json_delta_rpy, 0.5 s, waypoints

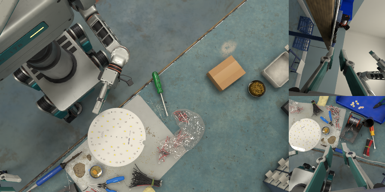R 456 -286 300, 49 22 -85, 41 -91 0, 25. L 396 25 22, 46 -89 0, 0 0 100, 16. Camera 600 119 1039, -11 10 -99, 66 76 0

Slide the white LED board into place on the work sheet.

{"right": {"position": {"x": 0.5, "y": -0.1, "z": -0.3}}, "left": {"position": {"x": 15.1, "y": -0.1, "z": -1.1}, "rotation": {"roll": 0.1, "pitch": 0.0, "yaw": 0.1}}}
